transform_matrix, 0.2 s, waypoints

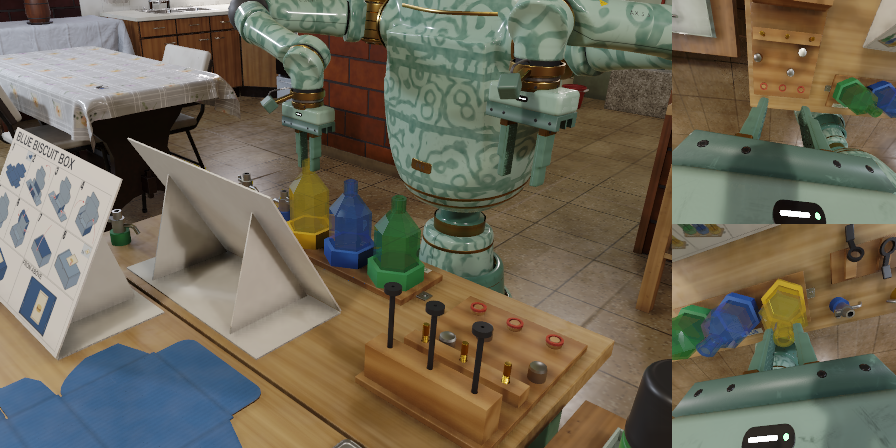R 399 -87 189, 0 1 -100, 9 -100 -1, 26. L 392 409 308, 1 -1 -100, 0 -100 1, 44. Base. Camera 1096 867 590, -57 -71 -42, -78 63 1
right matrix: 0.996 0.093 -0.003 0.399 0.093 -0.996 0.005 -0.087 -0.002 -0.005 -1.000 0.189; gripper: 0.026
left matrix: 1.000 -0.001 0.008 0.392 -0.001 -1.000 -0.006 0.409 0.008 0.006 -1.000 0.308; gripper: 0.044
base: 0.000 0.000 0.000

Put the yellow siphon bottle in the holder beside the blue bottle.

right matrix: 0.996 0.093 -0.003 0.399 0.093 -0.996 0.005 -0.087 -0.002 -0.005 -1.000 0.186; gripper: 0.016
